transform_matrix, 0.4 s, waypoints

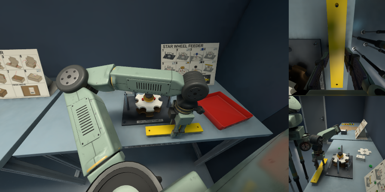R 375 -259 42, 0 0 -100, -93 36 0, 43. Base. Head -25 43. Camera 231 -36 461, 66 -31 -69, -43 -90 0
matrix: -0.358 -0.934 0.004 0.375 -0.934 0.359 0.005 -0.259 -0.006 -0.002 -1.000 0.042; gripper: 0.043
base: 0.000 0.000 0.000
head: -0.440 0.758

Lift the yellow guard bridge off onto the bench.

matrix: -0.359 -0.933 0.000 0.373 -0.933 0.359 0.000 -0.260 0.000 0.000 -1.000 0.020; gripper: 0.034
